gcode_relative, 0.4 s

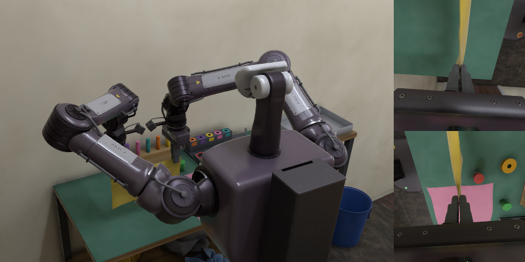R 488 25 184, 0 0 -100, 100 4 0, 3. L 479 235 182, 0 0 -100, -100 -4 0, 2. Base. Camera -713 619 1038, 76 -43 -49, -47 -88 4

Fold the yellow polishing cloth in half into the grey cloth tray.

T1 G91 G1 X7.7 Y-57.5 Z10.9 A0.0 B0.0 C0.0 S0.3
T2 G91 G1 X8.8 Y-58.1 Z11.1 A0.0 B0.0 C0.0 S0.0
